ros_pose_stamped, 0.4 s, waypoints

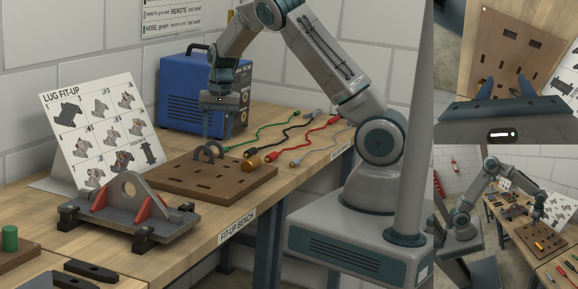R 591 -101 969, 0 1 -100, 84 54 1, 55. Base. Camera -546 1505 1524, 55 -78 -29, -80 -59 6
pose: {position: {x: 0.5907, y: -0.1014, z: 0.9687}, orientation: {x: -0.478, y: -0.878, z: -0.005, w: 0.001}}
gripper: {position: 0.0545}
base: {forward: 0.0000, left: 0.0000, turn_left: 0.000}

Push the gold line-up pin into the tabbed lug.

pose: {position: {x: 0.5615, y: -0.2314, z: 0.9566}, orientation: {x: -0.628, y: -0.778, z: -0.001, w: -0.001}}
gripper: {position: 0.0595}
